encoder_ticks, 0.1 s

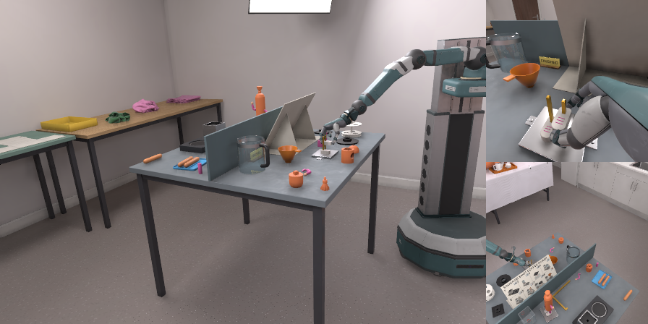R joints 75 81 52 -5 56, 308 -771 66, 59 -28 -76, -44 -90 -1, 26, tips 15 18 124, 15 73 125, 7 45 63. Torso joints 725. Base. Camera 2026 -981 536, -94 -12 -31, -11 99 -7
2899,2965,2637,1994,2680,26,15,18,124,15,73,125,7,45,63,725,0,0,2048

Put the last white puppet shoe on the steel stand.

2899,3001,2603,1992,2680,11,16,37,120,17,55,121,7,45,63,725,0,0,2048
